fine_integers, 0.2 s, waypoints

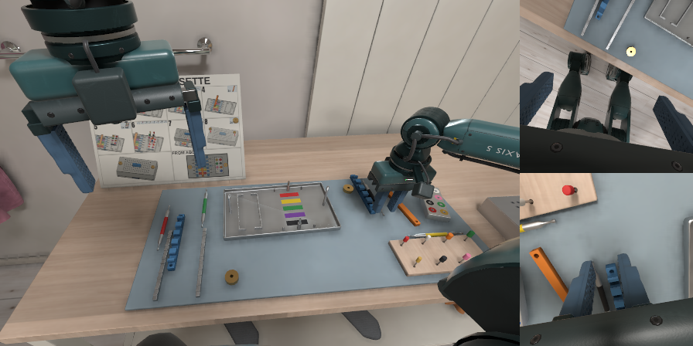R 361 -437 885, 1 0 -100, 27 96 0, 26. L 352 17 1140, 0 0 -100, 0 -100 0, 110. Base. Camera 109 -30 1310, 71 -27 -65, -35 -94 0
36071,-43716,88528,4278,31074,47,2600,35181,1659,113967,31411,-11,-4,11000,0,0,0

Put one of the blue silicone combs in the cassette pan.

36735,-43811,88427,4290,31068,35,2100,35178,1655,113962,31414,-19,-9,11000,-9,-7,0
